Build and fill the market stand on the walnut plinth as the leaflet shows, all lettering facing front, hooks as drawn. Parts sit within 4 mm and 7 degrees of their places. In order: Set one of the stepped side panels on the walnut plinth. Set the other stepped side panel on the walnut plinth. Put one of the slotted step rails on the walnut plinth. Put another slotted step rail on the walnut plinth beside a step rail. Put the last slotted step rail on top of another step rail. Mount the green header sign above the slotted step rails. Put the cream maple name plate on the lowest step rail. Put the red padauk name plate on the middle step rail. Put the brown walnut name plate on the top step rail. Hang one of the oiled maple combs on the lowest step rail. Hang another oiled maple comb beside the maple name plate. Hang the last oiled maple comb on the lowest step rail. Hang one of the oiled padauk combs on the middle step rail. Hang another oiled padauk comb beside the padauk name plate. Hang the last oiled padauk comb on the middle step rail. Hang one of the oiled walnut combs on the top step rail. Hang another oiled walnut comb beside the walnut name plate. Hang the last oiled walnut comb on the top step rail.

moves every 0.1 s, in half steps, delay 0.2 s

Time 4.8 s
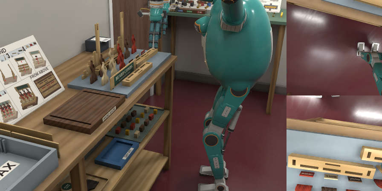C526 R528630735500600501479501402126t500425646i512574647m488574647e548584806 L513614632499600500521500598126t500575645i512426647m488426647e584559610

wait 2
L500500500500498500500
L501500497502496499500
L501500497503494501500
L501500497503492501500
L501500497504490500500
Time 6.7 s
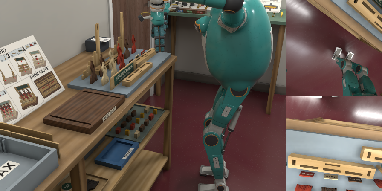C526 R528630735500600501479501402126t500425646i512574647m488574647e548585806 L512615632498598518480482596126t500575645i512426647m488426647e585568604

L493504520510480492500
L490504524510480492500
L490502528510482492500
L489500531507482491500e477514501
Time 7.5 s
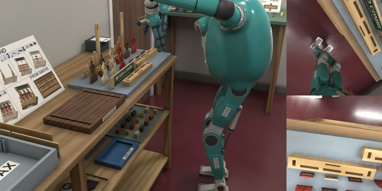C526 R528629735499600501479501402126t500425646i512574647m488574647e548584806 L509615644504595532450474583126t500575645i512426647m488426647e577574604

L489484535501484491500e475494513
L491482536498484490500e476490516
L495484535495484489500e477488518
L496478532494484492500e481480517
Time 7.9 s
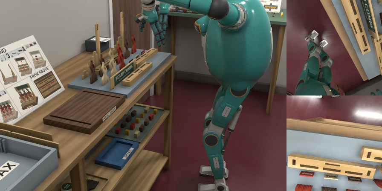C526 R528630735500600501479501402126t500425646i512574647m488574647e548585806 L507613652508594532438479576126t500575645i512426647m488426647e570573607

L497478529494484492500e482478514
L496476528493484494500e483476516
L497478525491484495500e485476515
L500472522491484495500e489474515
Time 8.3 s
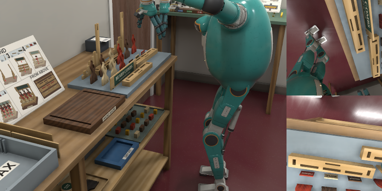C526 R528630735500600501479501402126t500425646i512574647m488574647e549584806 L506608658510595529428487568126t500575645i512426647m488426647e566569611

L501472519491484495500e492472516
L502472514490484498500e496472517
L501474513490484498500e499472518
L502476510490486498500e501474517
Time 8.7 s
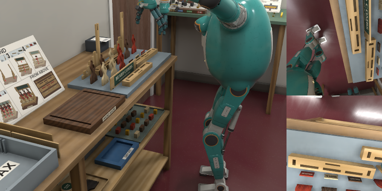C526 R528630735500600501479501402126t500425646i512574647m488574647e549584806 L506602662510597524420493560126t500575645i512426647m488426647e565563614

L504474509491486499500e502474516
L505474507492486501500e505474513
L506476504494486500500e506480508
L505476502494488500500e506482508
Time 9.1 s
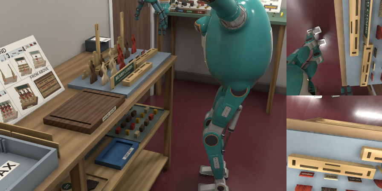C526 R528630735500600501479501402126t500425646i512574647m488574647e548585806 L507597664508598518414498550126t500575645i512426647m488426647e565557617

L503482501494490500500e505480511
L503488501494490500500e503486507
L503484501496490502500e507486506
L504486500496492502500
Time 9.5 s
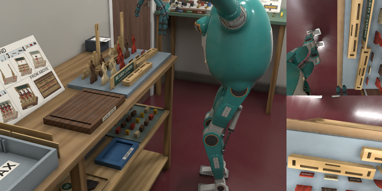C526 R528630735500600501479501402126t500425646i512574647m488574647e548585806 L508593665507599515410500543126t500575645i512426647m488426647e566554619

L502494499
L500494500498498501500
L500496500
hold
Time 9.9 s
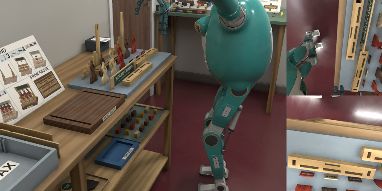C526 R528630735500600501479501402126t500425646i512574647m488574647e548584806 L508591664505599513408500539126t500575645i512426647m488426647e567552620

hold
hold
R509500516t500506500i500494500m500494500 L494508507500496500500t500493500i500507500m500507500
R522498537t500512500i500488500m500488500 L488518513500492500500t500488500i500512500m500512500
R536494561t500511500i500489500m500489500 L484540524500490500500t500489500i500511500m500511500
